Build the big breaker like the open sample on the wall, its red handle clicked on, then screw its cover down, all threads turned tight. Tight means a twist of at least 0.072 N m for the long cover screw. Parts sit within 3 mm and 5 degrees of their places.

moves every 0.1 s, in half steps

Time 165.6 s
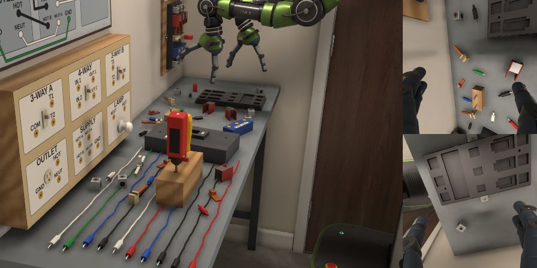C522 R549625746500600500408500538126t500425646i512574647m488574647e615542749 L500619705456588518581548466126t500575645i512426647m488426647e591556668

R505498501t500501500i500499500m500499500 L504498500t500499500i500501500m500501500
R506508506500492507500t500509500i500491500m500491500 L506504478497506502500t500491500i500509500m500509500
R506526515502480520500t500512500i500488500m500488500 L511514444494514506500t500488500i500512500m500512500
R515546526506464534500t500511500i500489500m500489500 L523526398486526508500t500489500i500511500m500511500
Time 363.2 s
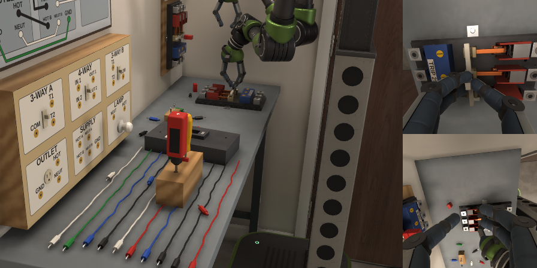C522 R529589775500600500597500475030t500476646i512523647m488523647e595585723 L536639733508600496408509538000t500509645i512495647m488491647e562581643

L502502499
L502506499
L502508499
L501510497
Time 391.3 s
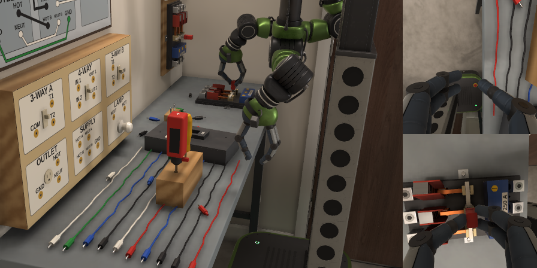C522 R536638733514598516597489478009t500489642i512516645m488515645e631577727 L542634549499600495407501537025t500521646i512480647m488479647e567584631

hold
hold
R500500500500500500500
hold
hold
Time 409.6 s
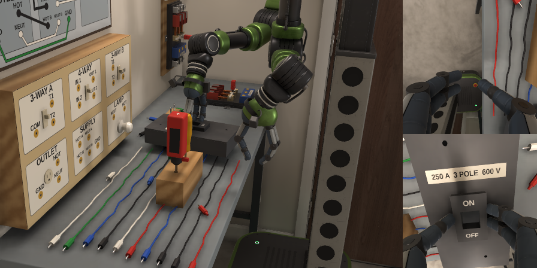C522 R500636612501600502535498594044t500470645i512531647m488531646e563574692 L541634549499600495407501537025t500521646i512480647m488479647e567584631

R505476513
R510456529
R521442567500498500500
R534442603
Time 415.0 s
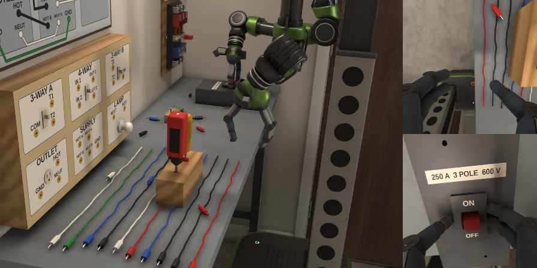C522 R535640733501600501525499597049t500468645i512534647m488534646e617581713 L534620548499600495407501536062t500540646i512461647m488461647e568584626

R502476499t500498500i500502500m500502500 L389402485505494501500i500499500
R494454494500502500500t500498500i500501500m500501500 L385404483505494501500
R468436475499510498500t500498500 L383408479504492502500
R440434450497520495500 L382414475504492502500
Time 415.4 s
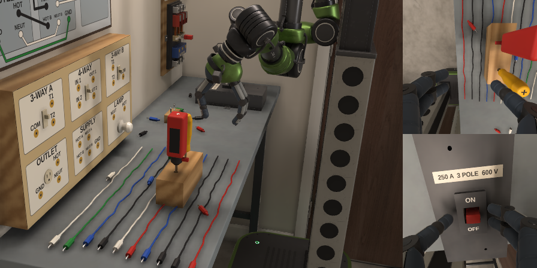C522 R534634732501600501526499596053t500465645i512535647m488535646e617581714 L515604545499600498406500533064t500541646i512460647m488460647e564585612

R413450424493530492500 L379430465503490501500
R397472405490536492500t500499501 L380448460502488499500
R389494396489538493500 L403480462502490499500
R387504393489538493500 L434508472502492499500
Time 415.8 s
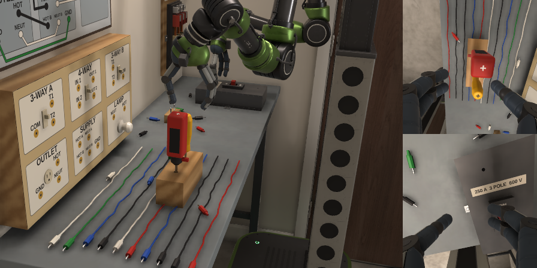C522 R519628718506600497543500590054t500464645i512535647m488535646e608584722 L495594539500600499404501527064t500541646i512460647m488460647e553582597

R389510392490538492500 L467518485
R390512393491540493500
R391514395491540493500
R391518395490540492500
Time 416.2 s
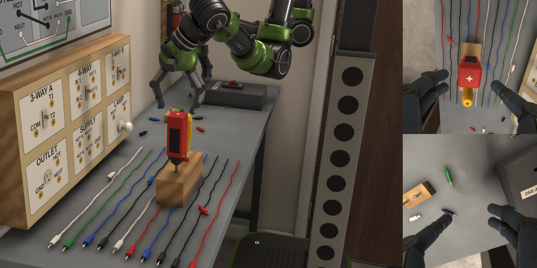C522 R500630700509599491562501578054t500464646i512535647m488535646e591585724 L491597537501600500403501526064t500541646i512460647m488460647e551581595

R392524397492538491500
R398532403492536491500
R420542424496528493500
R447548450497518495500
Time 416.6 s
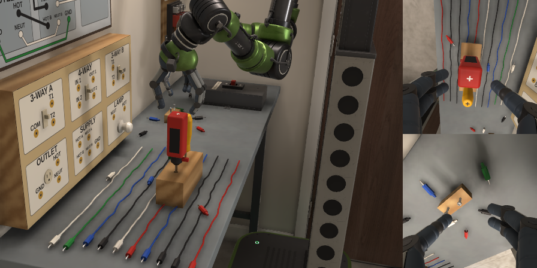C522 R483634683513598485577500564054t500464646i512535647m488535646e574583721 L491597537501600500403501526064t500541646i512460647m488460647e551581595

R474538476499510498500
L504496502
R500506500499502503500
hold
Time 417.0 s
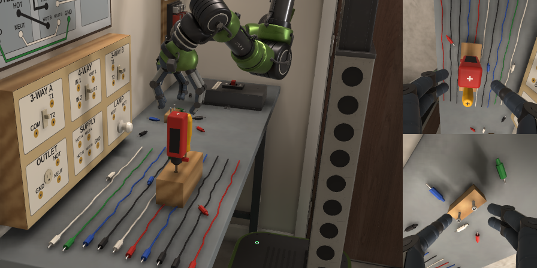C522 R479639680513598484579499561054t500464646i512535647m488535646e570582719 L491597537500600500403500526064t500541646i512460647m488460647e551581596

hold
hold
Rt500509500i500492500m500492500 L503514501t500495500i500505500m500505500
R502502503t500512500i500488500m500488500 L503534501
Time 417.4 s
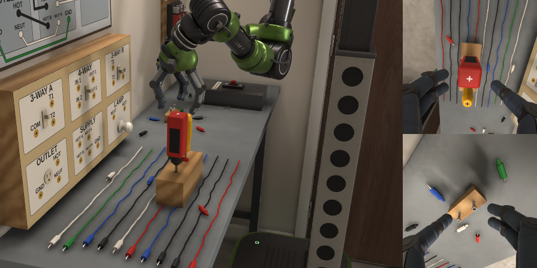C522 R479639680513598484579500561052t500465646i512534647m488534646e571582719 L491597537500600500403500526063t500540646i512460647m488461647e551581596

R504514502t500513500i500488500m500488500 L504566502t500495500i500505500m500505500
R504530502t500513500i500488500m500488500 L504590502t500495500i500505500m500505500
R505542501t500502499i500499500m500499500 L504596502t500495500i500505500m500505500
R503544501t500511496i500492498m500492498 L503588501t500495500i500505500m500505500
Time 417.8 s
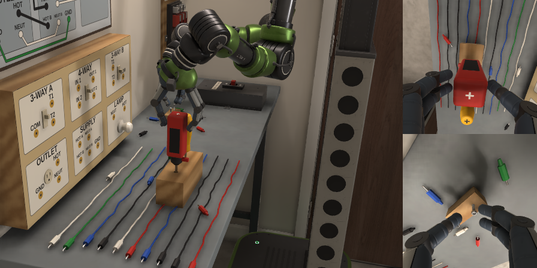C522 R480643680513598484579500561024t500480646i512521647m488521647e570582719 L491610537501600500403501526050t500534646i512467647m488467647e554582600

R503532501t500504500i500497500m500497500 L503558501t500495500i500505500m500505500
Ri500496500m500496500 Lt500495500i500506500m500505500
Ri500497501m500497501 Lt500494500i500506500m500506500
Rt500508497i500493498m500494498 Lt500498500i500506500m500506500
